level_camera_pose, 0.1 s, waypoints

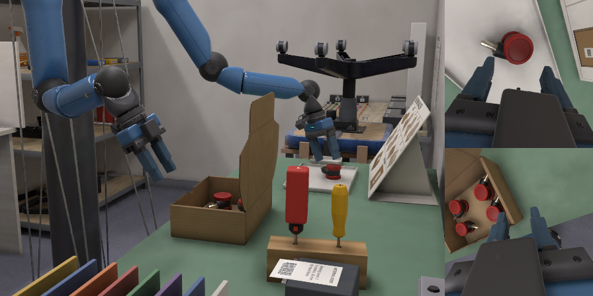R -134 306 1145, 48 88 -5, -56 26 -79, 35. L 343 405 1694, 29 95 -13, 52 -27 -81, 72. Base. Camera 486, 0 22 98, 100 0 0
R466577536548588495444526421035 L586601673529595487552473419072 B500500500

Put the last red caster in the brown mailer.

L586601673528595487550474418072
